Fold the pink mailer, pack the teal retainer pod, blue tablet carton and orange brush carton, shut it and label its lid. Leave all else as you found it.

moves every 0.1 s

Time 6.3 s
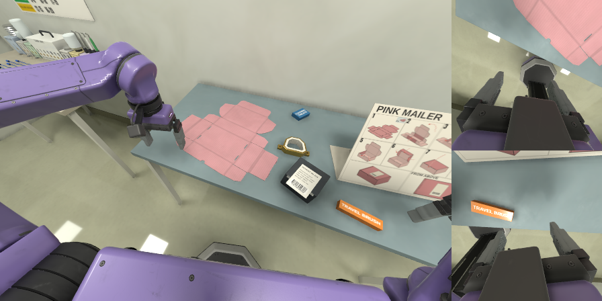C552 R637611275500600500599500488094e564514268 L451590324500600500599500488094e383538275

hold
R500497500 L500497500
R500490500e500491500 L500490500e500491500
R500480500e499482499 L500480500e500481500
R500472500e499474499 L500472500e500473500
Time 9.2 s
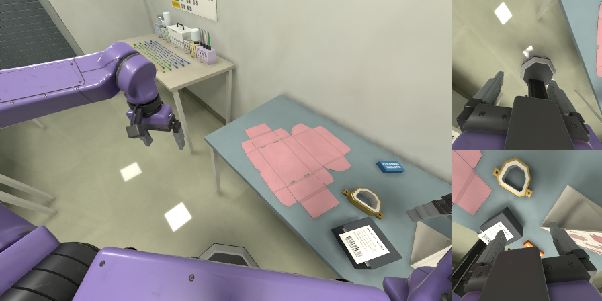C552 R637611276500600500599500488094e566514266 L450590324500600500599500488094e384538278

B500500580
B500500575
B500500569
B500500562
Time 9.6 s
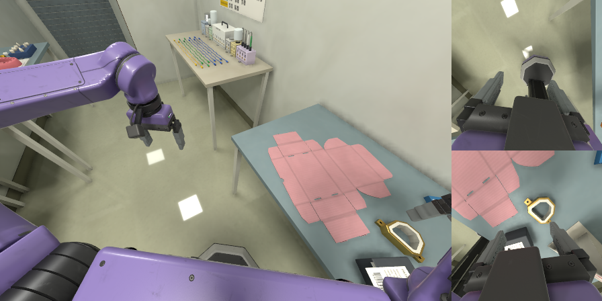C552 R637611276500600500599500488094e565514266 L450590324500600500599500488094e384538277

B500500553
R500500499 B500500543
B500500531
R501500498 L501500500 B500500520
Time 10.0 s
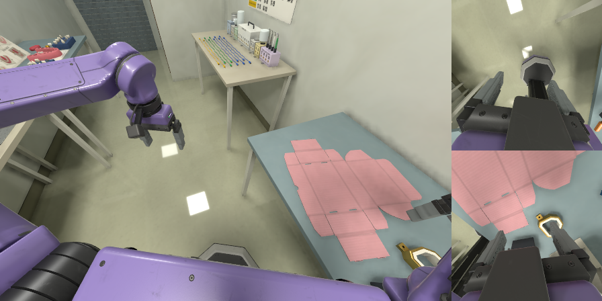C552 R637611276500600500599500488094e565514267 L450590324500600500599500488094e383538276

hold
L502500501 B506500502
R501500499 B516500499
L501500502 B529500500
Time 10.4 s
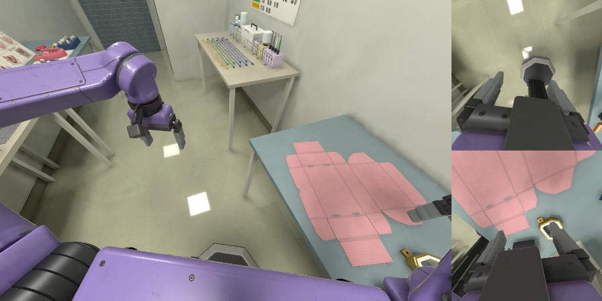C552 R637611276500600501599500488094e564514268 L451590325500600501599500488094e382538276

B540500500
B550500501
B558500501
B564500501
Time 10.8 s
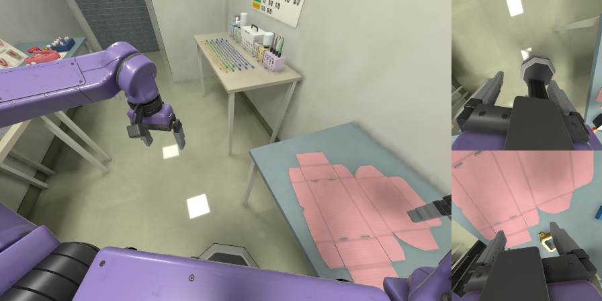C552 R637611275500600500599500488094e564514265 L451590324500600500599500488094e382538272

B569500501
B572500501
B572500501
B569500501
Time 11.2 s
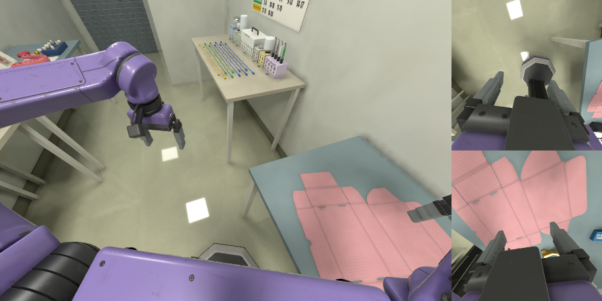C552 R637611275500600500599500488094e564514264 L451590324500600500599500488094e382538271

B565500501
B558500501
B550500501
B540500501
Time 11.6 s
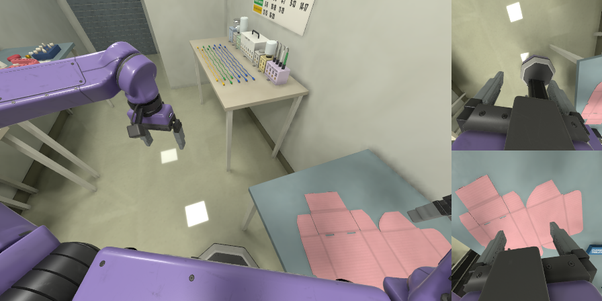C552 R637611275500600500599500488094e564514265 L451591324500600500599500488094e382538272

B529500501
B516500500
B506500498
B500500493
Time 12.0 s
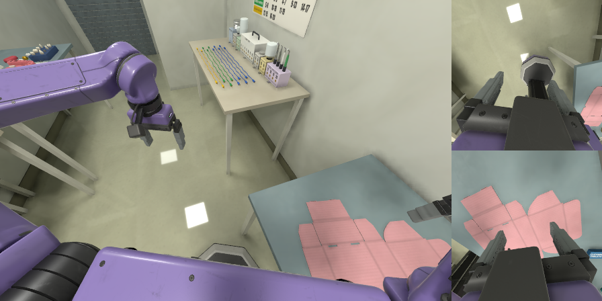C552 R637611275500600500599500488094e564514267 L451590324500600500599500488094e382538275

B499500485
B500500475
B500500467
R501501500 L502500502 B500500459
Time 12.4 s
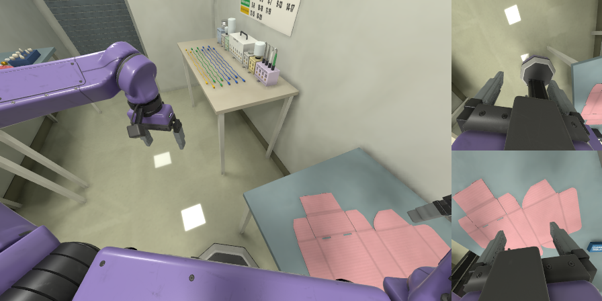C552 R637611275500600500599500488094e564514268 L451590324500600500599500488094e382538273

B500500451
B500500443
R501500499 L501500499 B500500437
B500500431
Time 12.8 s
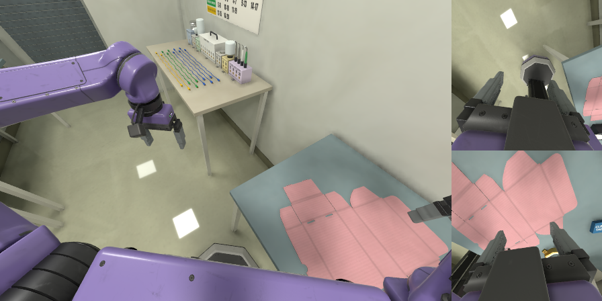C552 R637611275500600500599500488094e563514269 L451590324500600500599500488094e381538273

B500500426
R500500499 L501500500 B500500421
B500500417
B500500414
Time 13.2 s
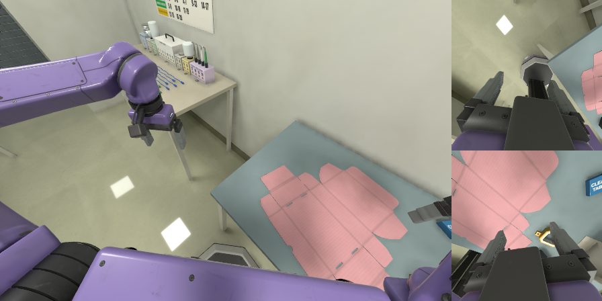C552 R637611275500600500599500488094e563514270 L451590324500600500599500488094e381538272

B500500412
B500500411
B500500410
R501500499 B500500410
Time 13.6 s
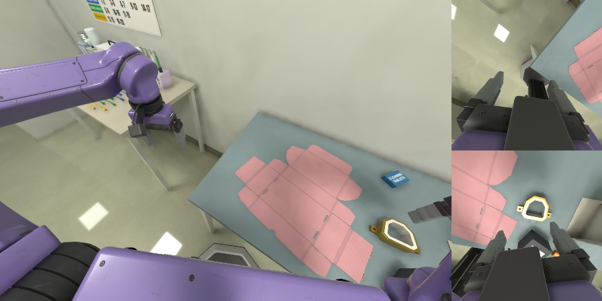C552 R637611275500600500599500488094e563514269 L451590324500600500599500488094e381538272

B500500412
B500500414
R500499500 B500500418
R499499500 B500500421
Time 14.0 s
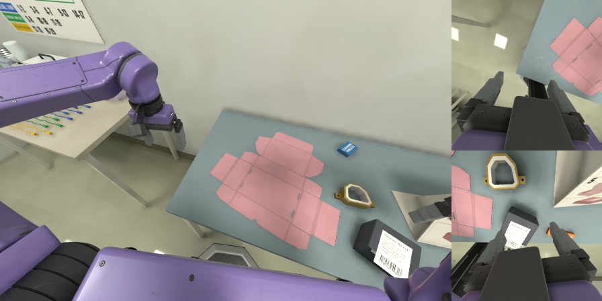C552 R637611274500600500599500488094e563514269 L451590324500600500599500488094e381538273

B500500426
B500500432
B500500438
L499500500 B500500445
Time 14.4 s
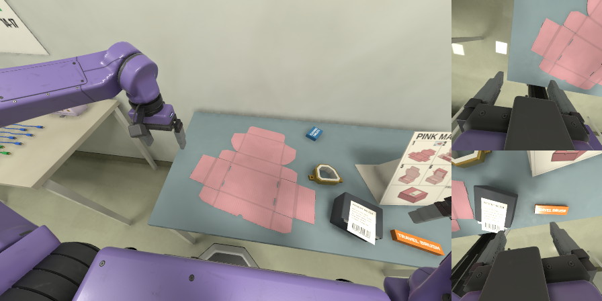C552 R637611275500600500599500488094e563514269 L451590324500600500599500488094e382538273

R499500501 B500500452
B500500460
B500500468
B500500477
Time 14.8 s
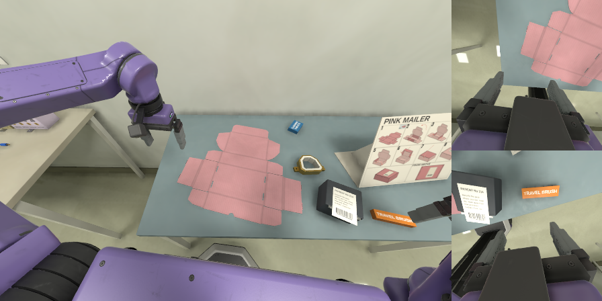C552 R637611275500600500599500488094e564514268 L451590324500600500599500488094e382538275

L499500499 B500500486
R499499501 L498500499
hold
hold
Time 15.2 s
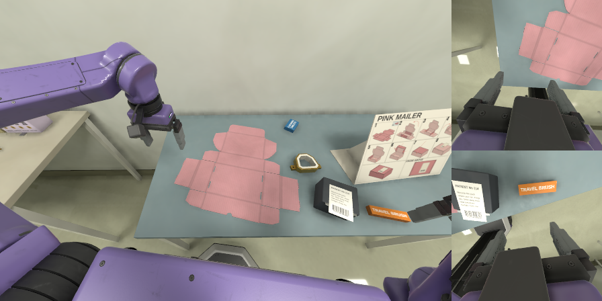C552 R637611275500600500599500488094e564514267 L451590324500600500599500488094e383538275

hold
hold
hold
hold
R498501501
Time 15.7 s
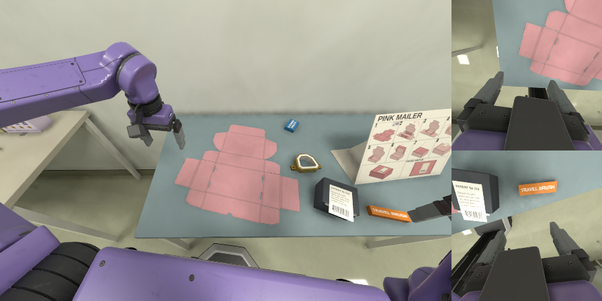C552 R637611275500600500599500488094e564514267 L451590324500600500599500488094e382538275

R495503503499498501500
R491507507497496503500e501500500
R486510511495492504500e503500499
R480514515494490505500e504499498
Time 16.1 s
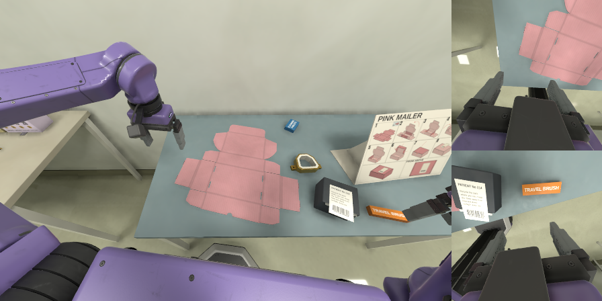C552 R634613277498600497600502492094e565514268 L451590324500600500599500488094e383538275

R474516518493487506500e503499499
R468518521492484507500e504499499
R463518525491481507500e505500498
R458518529490478506500e505499498
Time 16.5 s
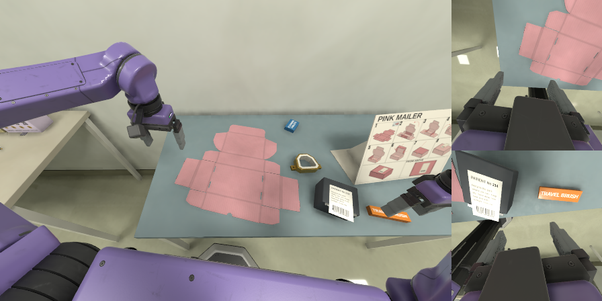C552 R625618283492599488599509508094e566514267 L451590324500600500599500488094e382538275

R454517532491475505500e505499497
R450514536491472504500e505499497
R446511539493470503500e505499496
R442506543495467501500e505498496
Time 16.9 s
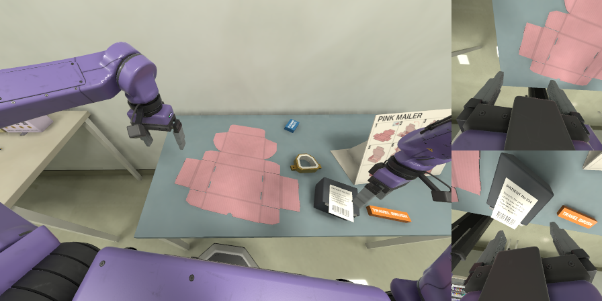C552 R609623294493596474592516536094e567514267 L451590324500600500599500488094e382538275

R438501547499465499500e505497494
R433495550502464497500e505496493
R428489553506464496500e505496493
R422484552509465496500e504497494
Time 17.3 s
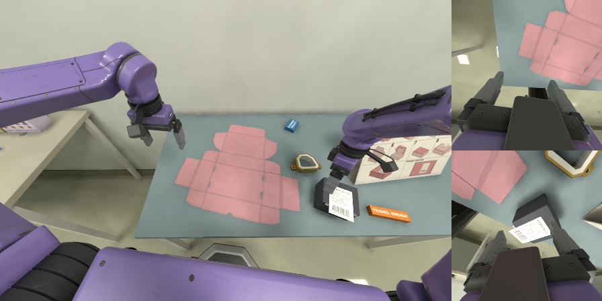C552 R588623310506596474571514569094e568513265 L451590324500600500599500488094e382538275

R412486541509469498500e504500498
R401496520505476500500e504505506
R393509491498484503500e505512517
R391517466492491504500e505517525
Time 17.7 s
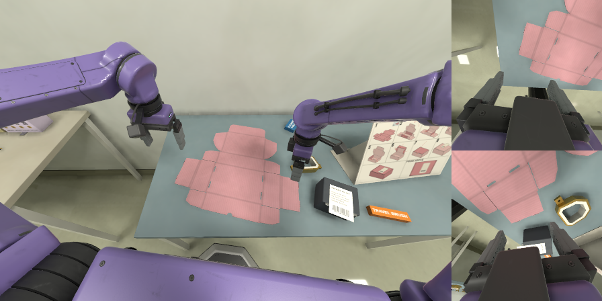C552 R558620320515597483547508588094e569514266 L451590324500600500599500488094e383538275

R396516450489494504500e505521528
R406510445490495503500e505523528
R418503447494493502500e504523526
R430498454500491502500e504522524
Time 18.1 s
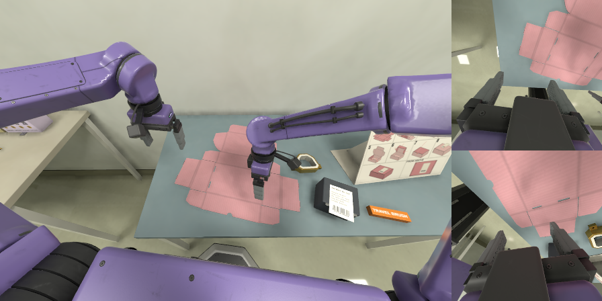C552 R526624304514596475540518590094e569520275 L451590324500600500599500488094e383538275

R439494461505490503500e504521521
R446490468508490504500e503520519
R451487472509492506500e503519516
R456484477510493507500e503517514
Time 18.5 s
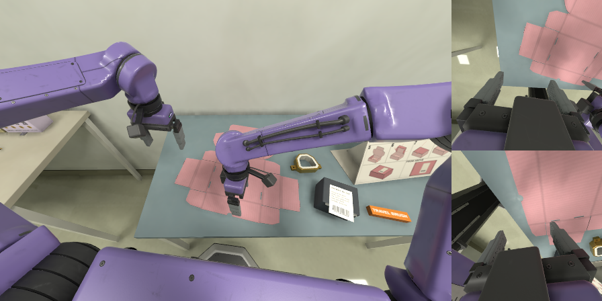C552 R507621293514598484529511595094e570527281 L451590324500600500599500488094e383538275

R461483481510495508500e503515512
R467482484509496509500e503514511
R472483487508498508500e503511509
R478486490506499507500e502509507
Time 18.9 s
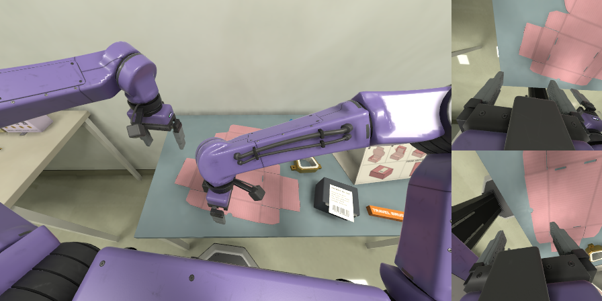C552 R495616287505600496523503597094e570531285 L451590324500600500599500488094e383538275

R484489494505499506500e501506504
R490493496e502504503
R495496498
hold
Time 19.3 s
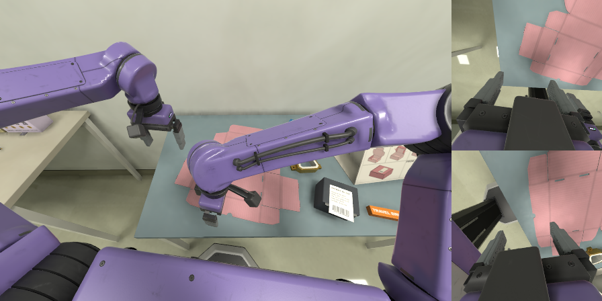C552 R491613285500600500522500597094e571533286 L451590324500600500599500488094e383538275

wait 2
L500500501
L501501505502499500500
L502502510504498500500
L504504517507497499500
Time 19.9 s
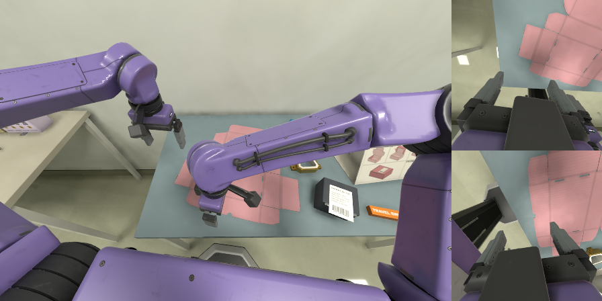C552 R491613285500600500522500598094e571533286 L451591325500600501599500489094e383538276

L506505524509496499500
L508506531512495498500
L510505538515495497500e508497507
L513505544517494496500e508497508
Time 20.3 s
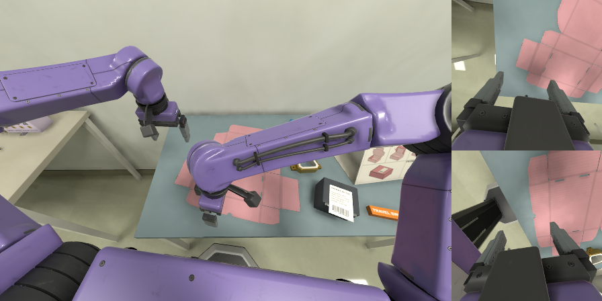C552 R491613285500600500522500598094e571533286 L453593334501599513600500494094e384538278

L516505548519494495500e510496509
L520504552521494493500e510498512
L524502555523495490500e511499513
L529500557524496488500e512499514
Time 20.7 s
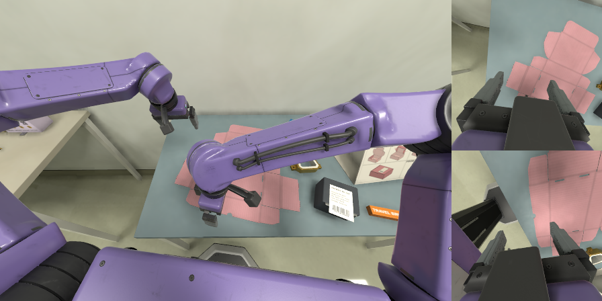C552 R491612285500600500522500598094e571533286 L459594351506594535600494500094e388537282

L534498557524498485500e513501516
L540497555524500483500e515502517
L547496551523502480500e516503518
L554495544521505477500e518504519
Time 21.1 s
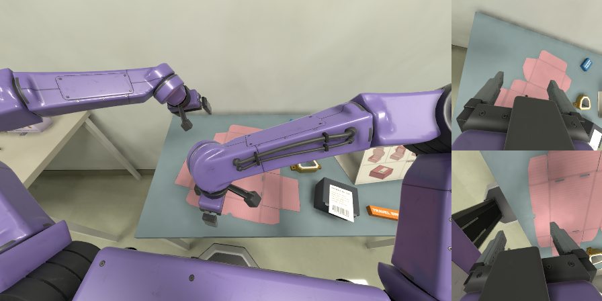C552 R491613285500600500522500598094e571533286 L471594369520579557597477498094e394537288

L561494536519509475500e518505520
L567495525516513473500e519507520
L571495514512517472500e521508521
L575494502507521470500e522510521
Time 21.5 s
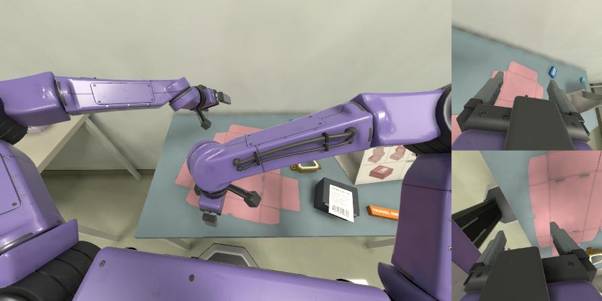C552 R491613285500600500522500598094e571533286 L492592379547558566586453481094e401538294

L576489492503524469500e523510520
L576484482498526468500e524511520
L572481472492529469500e525512519
L566481463486531473500e525512518
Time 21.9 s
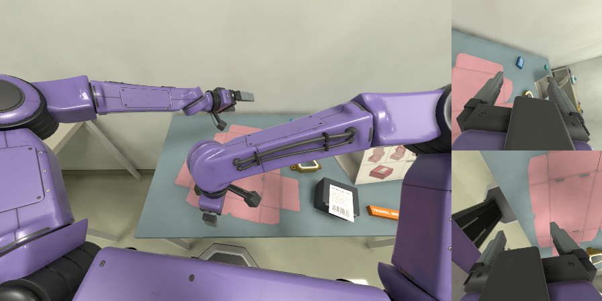C552 R491613285500600500522500598094e571533286 L516588375579536549557427461094e409541301

L557486454481533479500e526512517
L547496446477535487500e526513516
L537505441474535494500e527513515
L525514439473535503500e527514514
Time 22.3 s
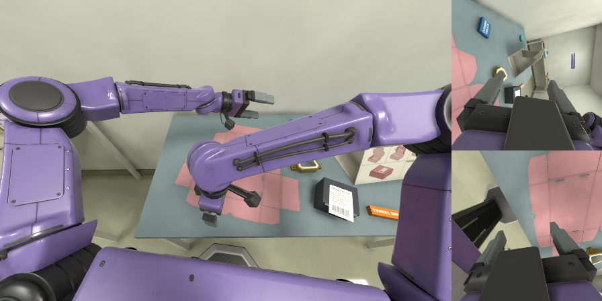C552 R491613285500600500522500598094e571533286 L533585360596525509527410465094e417545306

L514523439472534511500e528514513
L503530442473533518500e528515512
L492537447475530525500e528515511
L483540454477527530500e527515509
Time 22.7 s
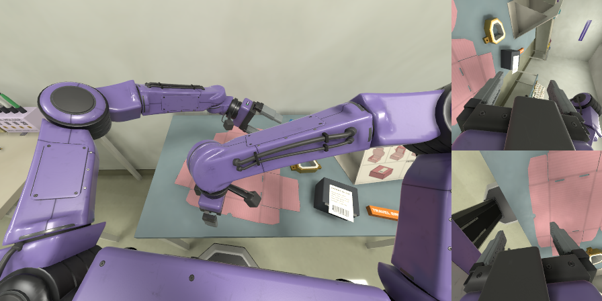C552 R491613285500600500522500598094e570533286 L536594341587536465532407483094e426549310

L475542461481523535500e526515508
L469542469484520538500e525515506
L465541477489517539500e524514505
L462539485492514540500e523514504
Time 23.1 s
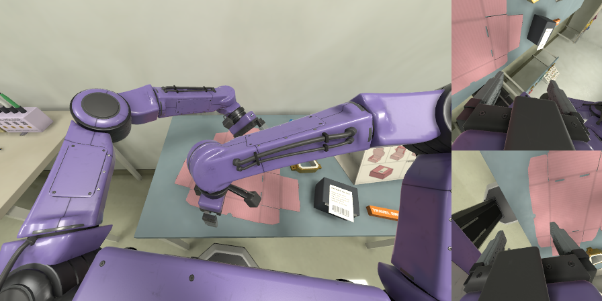C552 R491613285500600500522500598094e571533286 L528607329557555438563423489094e434554312

L462536492496511539500e521513503
L462531498499508538500e520513503
L464527503502506536500e518512502
L465523506504505533500e516510501
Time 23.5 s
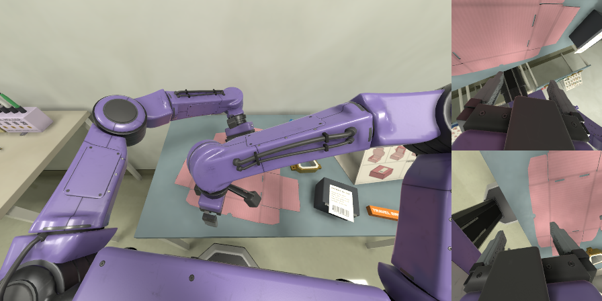C552 R491613285500600500522500598094e571533286 L515618328523570432588455484094e440558313

L469519508505504530500e515509500
L472516510506503526500e513508500
L477512510506502522500e512507500
L480510509506501518500e509506501
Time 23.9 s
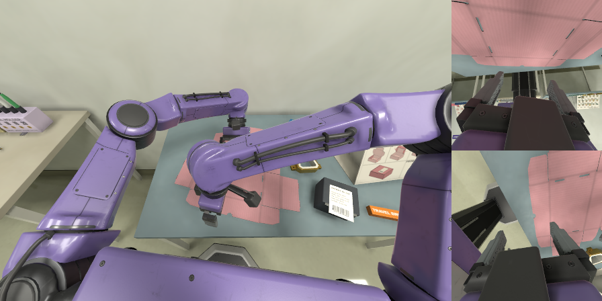C552 R491613285500600500522500598094e570533286 L506623330498577436596484479094e444561313

L485507508505501514500e507505500
L489505506504501510500e505503500
L493503504502500507500e505503500
hold
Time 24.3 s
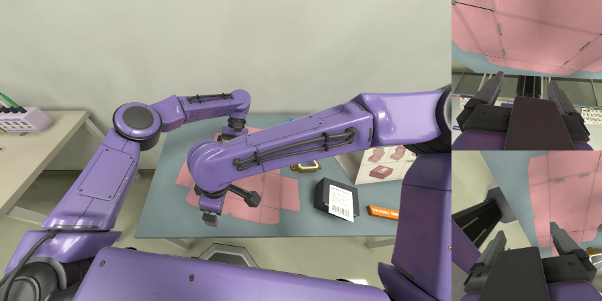C552 R491613285500600500522500598094e571533286 L502625333487579440597499478094e446562313

hold
hold
R500503500 L500502500
R499518500 L499516500
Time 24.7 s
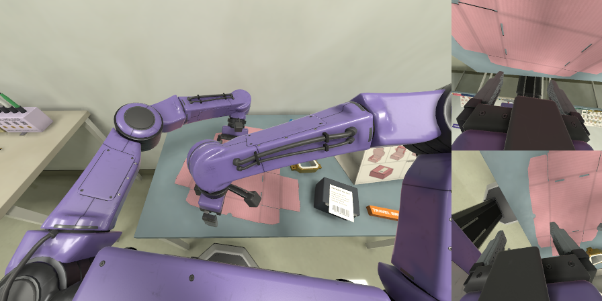C552 R491613285500600500522500598094e571533286 L501626333486579440598500478094e447562313

R499537500500500500477 L499532500501501500500
R498552500e487522517 L498545501
R498558500500501500462e485527519 L498550502
R498559500 L498551502
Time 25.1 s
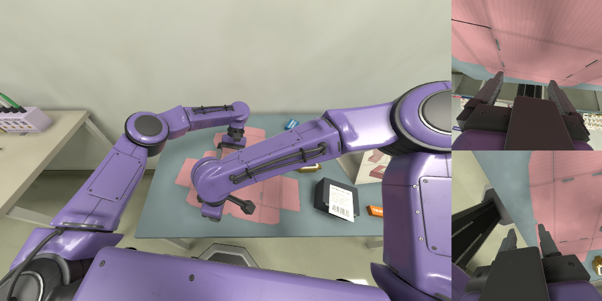C552 R490629285501600500523500597047e567538290 L501640333486579440597500477094e448569314

R498559500500501501460e488518512 L498549500e505532500
R498559500500500501460e482529515 L499541500
R498556500501500501483e483531514 L499530500501500499500
R498540500 L500516500
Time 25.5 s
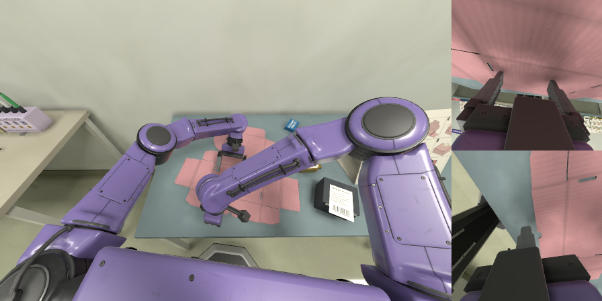C552 R489648285500600500523500597000e561547295 L501652333486579440597500477094e450578314

L500508500
hold
R501501502500500500500
R501501502
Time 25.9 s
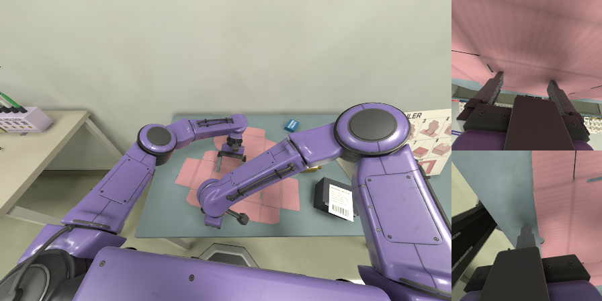C552 R489651286500600500523500597000e559551297 L501652334486579441597500477094e450578314

hold
R502504502 L500506500
R504509504499499500500 L500507500
R506513506 L500508500
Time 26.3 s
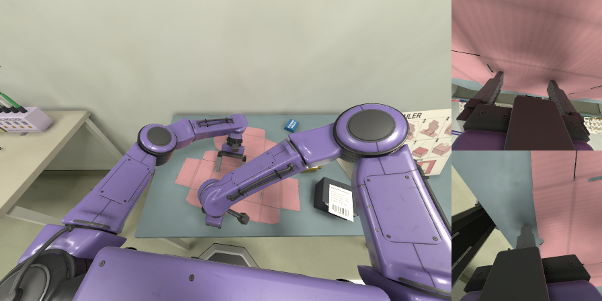C552 R490653286500600500523500597000e559551297 L501652334486579441597500477094e451579314

R505513508
R504509509
R503505511
R503503512
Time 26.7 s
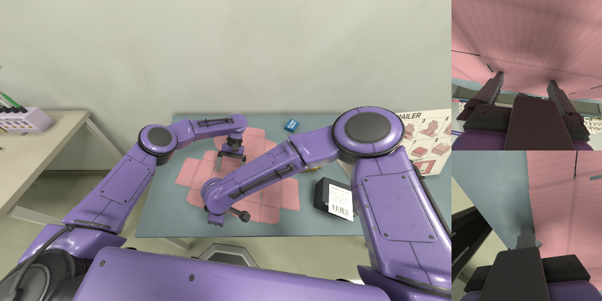C552 R491655289500600499522501598000e560553299 L501652335486579441597500477094e451579315

hold
R501500508
R501496506
R501490506e504495498
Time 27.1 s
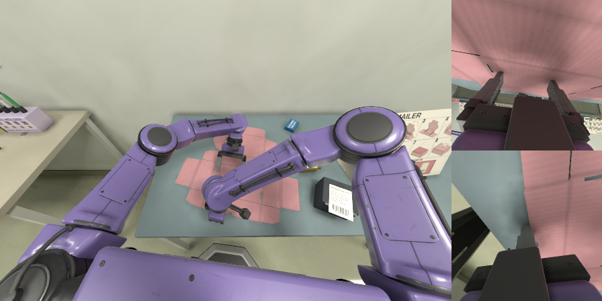C552 R491654290500600499522501598000e561553298 L501652334486579441597500477094e451579315

R501484507e508494498
R502480509
R502479511
R502479513
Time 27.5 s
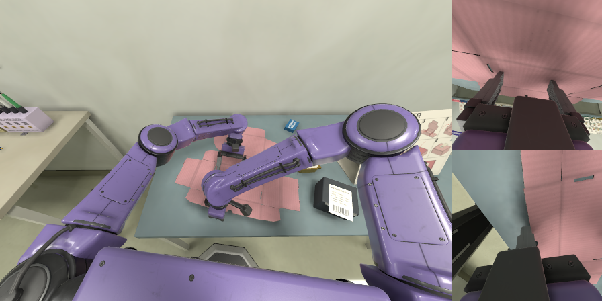C552 R492649291500600499522501598000e563552297 L501652334486579441597500477094e451579315

R503481514
R501490506
R497503490
R495518481e485505503
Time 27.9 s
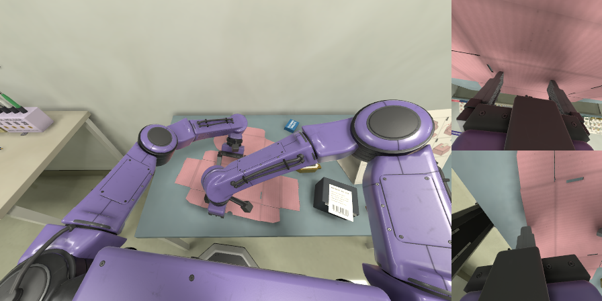C552 R491646291500600499522501598000e564549296 L501652334486579441597500477094e451579314

R496531483e483514506
R499531495
R502522506
R503506512
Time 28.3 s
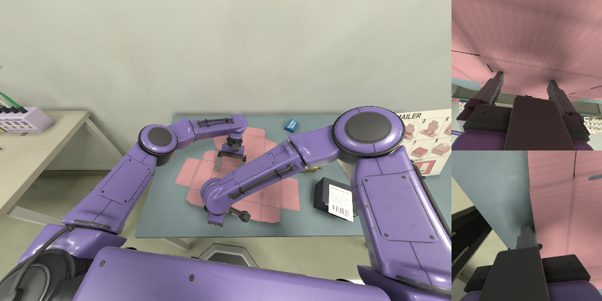C552 R491655288500600500522500598000e560553298 L501653334486579441597500477094e451579314

R502492511
R502483510
R502478510
R503476514e513490495
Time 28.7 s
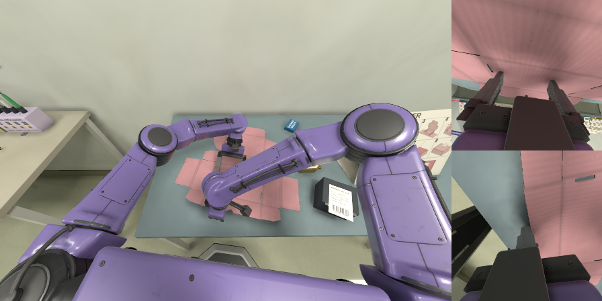C552 R492650291500600499522501597000e562551297 L501653334486579441597500477094e451579314

R504476518e515493496
R505478523
R506479528
R507483534503500499500
